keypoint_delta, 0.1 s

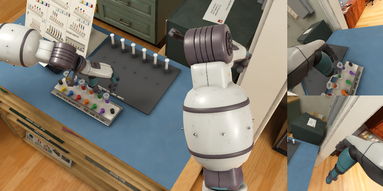R 201 697 545, 0 100 0, 76 0 65, 119, tips 21 -14 152, 30 130 154, 6 130 155. L -176 1051 767, 3 100 -1, -95 2 -32, 29, tips 21 -34 153, 34 -83 155, 9 -84 154. Base. Camera 1189, -1 82 57, 100 2 0

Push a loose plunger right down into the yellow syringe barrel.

R500500500t500500500i500500500m500500500 L500474540504500500494501500t500500500i500500500m500501500 B500500500
